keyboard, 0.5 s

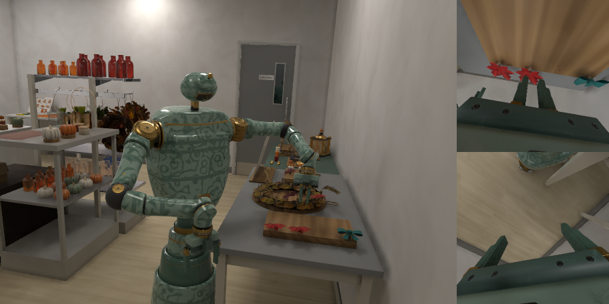R -67 654 1068, 0 100 0, 79 0 61, 110. L 366 531 1426, -14 87 -48, 96 0 -28, 20. Base. Camera 683, 1 22 98, 100 -4 0

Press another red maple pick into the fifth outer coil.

L> a15 f48 s36 e2
